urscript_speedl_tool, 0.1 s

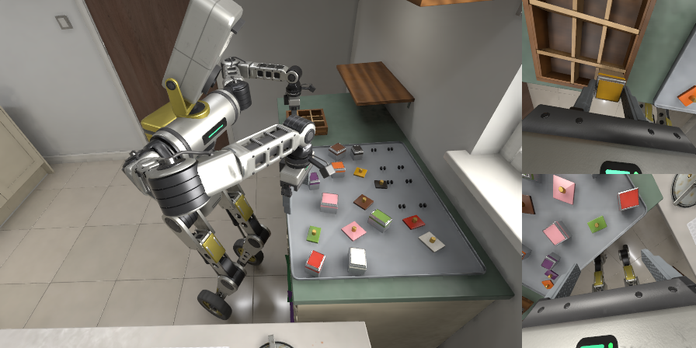R 56 546 504, 0 100 0, -49 0 -87, 110. L 102 669 1115, 0 100 0, -3 0 -100, 45. Base. Camera 753, -6 67 74, 100 8 0

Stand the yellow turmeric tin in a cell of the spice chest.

speedl(in_tool([0.000, 0.000, 0.000, 0.00, 0.00, 0.00]), a=5) # right
rq_move(0) # right
speedl(in_tool([0.000, 0.001, 0.055, 0.00, 0.00, 0.00]), a=5) # left
rq_move(173) # left
set_base([0.000, 0.000, 0.00])
